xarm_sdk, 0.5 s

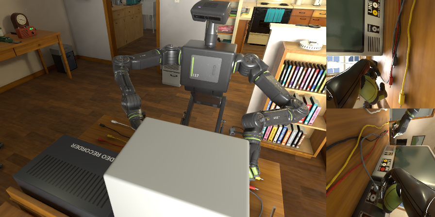R 669 -131 868, 74 -7 -67, 9 100 -1, 8, tips 18 30 108, 18 61 108, 6 45 64, -11 42 57, -22 41 52. L 608 298 840, 35 54 -76, -84 54 -1, 10, tips 17 -29 107, 18 -65 108, 6 -43 75, -10 -40 66, -22 -39 60. Base. Camera 1121 150 1453, -77 -30 -57, -36 93 0
right.set_servo_cartesian([669.4, -130.9, 868.0, -179.4, 47.8, 175.3])
right.set_gripper_position(74)
right.move_thumb(17.8, 29.8, 107.5)
right.move_index(18.0, 61.5, 108.3)
right.move_middle(6.4, 44.8, 64.1)
right.move_ring(-10.5, 42.2, 56.8)
right.move_little(-22.1, 41.4, 51.7)
left.set_servo_cartesian([607.8, 298.0, 839.5, -179.4, 40.1, -122.4])
left.set_gripper_position(91)
left.move_thumb(17.5, -28.8, 106.8)
left.move_index(18.1, -64.9, 108.0)
left.move_middle(6.2, -43.4, 74.6)
left.move_ring(-9.8, -40.2, 66.3)
left.move_little(-21.6, -39.2, 60.1)
base.move(0.0, 0.0, 0.0)

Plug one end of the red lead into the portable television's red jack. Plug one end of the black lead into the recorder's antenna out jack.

right.set_servo_cartesian([615.9, -228.2, 875.9, -181.1, 45.3, 154.1])
right.set_gripper_position(98)
right.move_thumb(17.8, 28.8, 106.5)
right.move_index(18.0, 65.5, 108.3)
right.move_middle(6.4, 43.3, 73.7)
right.move_ring(-10.4, 41.5, 63.8)
right.move_little(-22.0, 40.3, 57.5)
left.set_servo_cartesian([607.5, 297.5, 839.9, -179.4, 40.2, -122.4])
left.move_thumb(17.5, -28.6, 106.9)
left.move_index(18.0, -65.1, 108.1)
left.move_middle(6.2, -43.3, 73.9)
left.move_ring(-9.9, -40.2, 66.4)
left.move_little(-20.9, -39.6, 59.8)
